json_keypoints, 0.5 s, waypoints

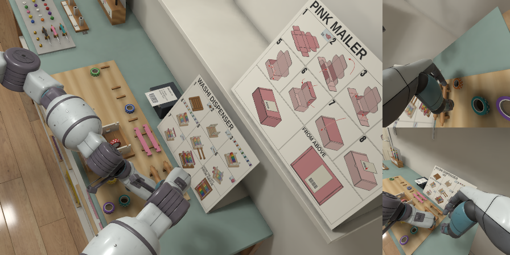R 755 -346 294, -12 29 -95, 92 40 0, 26, tips 21 35 153, 30 81 155, 6 81 155. L 773 -227 79, 36 26 -90, -58 81 0, 28, tips 22 -24 153, 22 -92 154, 9 -54 93. Base. Camera 403 -839 1388, 39 48 -79, 88 -45 16
{"right": {"points": [769.5, -380.8, 408.2, 733.4, -355.3, 294.3, 775.8, -336.9, 294.3], "thumb": [21.1, 34.5, 153.2], "index": [30.1, 80.9, 154.8], "middle": [5.6, 81.4, 154.6]}, "left": {"points": [729.7, -258.1, 186.9, 758.7, -207.4, 79.3, 787.0, -246.8, 79.4], "thumb": [21.6, -24.1, 153.0], "index": [21.7, -92.0, 154.3], "middle": [8.6, -54.0, 92.9]}, "base": [0.0, 0.0, 0.000]}

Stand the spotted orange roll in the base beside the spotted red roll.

{"right": {"points": [769.7, -380.5, 408.7, 733.6, -355.2, 294.7, 776.1, -336.7, 294.7], "thumb": [21.0, 34.7, 153.2], "index": [30.1, 81.4, 154.6], "middle": [5.6, 81.5, 154.6]}, "left": {"points": [688.2, -286.7, 142.8, 766.8, -237.8, 62.7, 780.8, -284.0, 62.8], "thumb": [21.5, -24.3, 153.0], "index": [21.6, -91.7, 154.3], "middle": [8.6, -54.2, 92.4]}, "base": [0.1, 0.1, 0.000]}
